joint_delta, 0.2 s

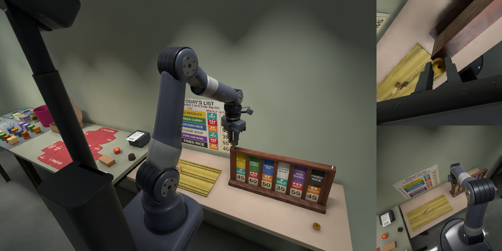R joints 16 29 91 0 60 -169, 471 -119 244, 0 0 -100, -45 -89 0, 24. Torso joints 528. Base. Camera -293 -367 764, 75 48 -46, 49 -87 -11

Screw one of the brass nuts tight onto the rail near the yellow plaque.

R500505503500492500476
